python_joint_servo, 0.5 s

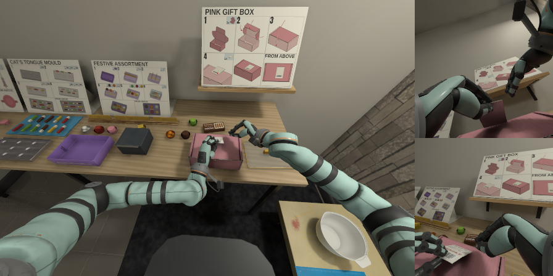R joints 38 45 -37 115 43 -48 90, 533 -66 143, 18 72 -66, 97 -2 24, 0, tips 11 34 103, 19 40 105, 3 41 105. L joints 44 32 -73 110 92 84 -82, 491 -3 129, 82 -45 -35, -48 -21 -85, 0, tips 12 -32 104, 18 -42 105, 3 -46 105. Torso joints 233. Base. Head 4 42. Camera 148 5 558, 65 5 -76, 6 -100 -1
right.servo_j([0.668, 0.787, -0.637, 2.000, 0.743, -0.834, 1.569])
right.gripper.move(0.000)
right.move_thumb(0.011, 0.034, 0.103)
right.move_index(0.019, 0.040, 0.105)
right.move_middle(0.003, 0.041, 0.105)
left.servo_j([0.760, 0.551, -1.281, 1.913, 1.602, 1.463, -1.438])
left.gripper.move(0.000)
left.move_thumb(0.012, -0.032, 0.104)
left.move_index(0.018, -0.042, 0.105)
left.move_middle(0.003, -0.046, 0.105)
torso.move(0.233)
base.move(0.000, 0.000, 0.000)
head.move(0.064, 0.727)

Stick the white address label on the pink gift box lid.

right.servo_j([0.669, 0.787, -0.638, 1.998, 0.743, -0.833, 1.568])
right.move_thumb(0.012, 0.036, 0.102)
right.move_index(0.019, 0.041, 0.105)
left.servo_j([0.724, 0.540, -1.302, 1.889, 1.550, 1.468, -1.412])
left.gripper.move(0.020)
left.move_thumb(0.013, -0.020, 0.105)
left.move_index(0.018, -0.053, 0.105)
left.move_middle(0.003, -0.053, 0.105)
